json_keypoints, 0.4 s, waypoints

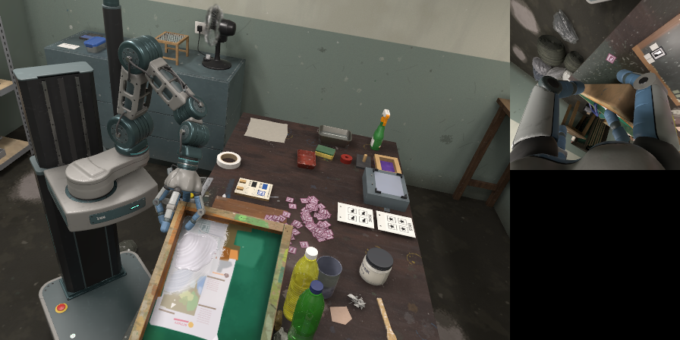R 372 140 223, 36 -41 -84, 76 65 0, 57, tips 0 -37 157, 64 0 161, 0 38 157, -97 0 156. Camera 1109 -254 1006, -61 56 -57, 61 78 12
{"arm": {"points": [328.8, 189.5, 323.9, 342.9, 115.0, 223.3, 400.9, 165.0, 223.5], "thumb": [0.0, -37.4, 156.9], "index": [63.5, 0.0, 161.4], "middle": [0.0, 38.1, 156.5], "ring": [-97.5, 0.0, 156.1]}}

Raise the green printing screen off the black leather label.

{"arm": {"points": [338.3, 176.0, 339.4, 351.6, 101.8, 238.5, 409.7, 152.1, 238.4], "thumb": [0.0, -38.1, 156.6], "index": [52.2, 0.0, 161.3], "middle": [0.0, 37.7, 156.4], "ring": [-97.4, 0.0, 156.2]}}
